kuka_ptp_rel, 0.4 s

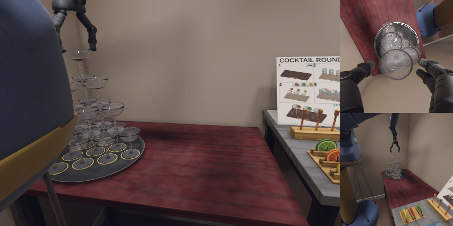R joints 118 3 -108 100 -69 24 30, 668 175 441, 0 0 -100, -92 39 0, 109, tips 0 -67 177, 15 65 178, -15 65 178. Torso joints 804. Camera -13 -315 446, 92 20 -34, 21 -98 -3

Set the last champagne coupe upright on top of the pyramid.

PTP_REL {A1 3.69, A2 3.05, A3 2.45, A4 4.35, A5 -1.43, A6 2.86, A7 1.59}
GRIP(109.5)
